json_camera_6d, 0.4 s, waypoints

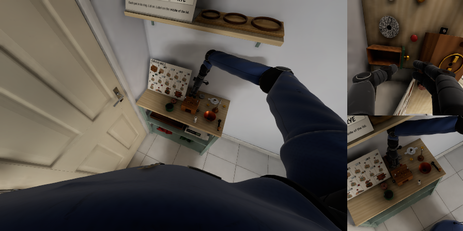R 189 -229 1106, -20 50 84, -34 77 -54, 37, tips 0 -31 176, 15 29 178, -15 29 178. Base. Camera 930, 0 -52 -86
{"arm": {"position": [0.189, -0.229, 1.106], "rotation": [0.919, 0.394, -0.010, -0.337, 0.772, -0.539], "gripper": 0.037, "thumb": [0.000, -0.031, 0.176], "index": [0.015, 0.029, 0.178], "middle": [-0.015, 0.029, 0.178]}, "base": [0.000, 0.000, 0.000]}

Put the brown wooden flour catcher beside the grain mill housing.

{"arm": {"position": [0.186, -0.228, 1.107], "rotation": [0.914, 0.405, -0.025, -0.351, 0.759, -0.548], "gripper": 0.037, "thumb": [0.000, -0.031, 0.176], "index": [0.015, 0.030, 0.178], "middle": [-0.015, 0.029, 0.178]}, "base": [0.000, 0.000, 0.000]}
